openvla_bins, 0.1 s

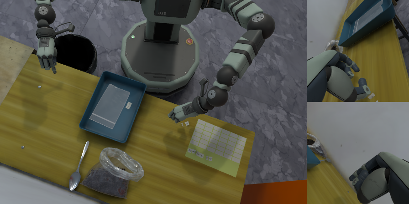R -358 -113 937, 5 85 53, 7 52 -85, 0, tips 18 37 68, 14 40 104, 5 37 62, -8 34 56. L 96 56 1015, -12 37 92, 95 -22 22, 8, tips 14 -24 90, 15 -55 91, 5 -36 63, -8 -34 55. Camera 1715, 7 -33 -94

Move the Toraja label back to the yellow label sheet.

128 128 128 128 128 128 0 128 128 128 128 128 128 128 128 128 128 128 128 137 135 133 127 133 135 26 128 128 128 128 128 128 128 128 128 128 128 128
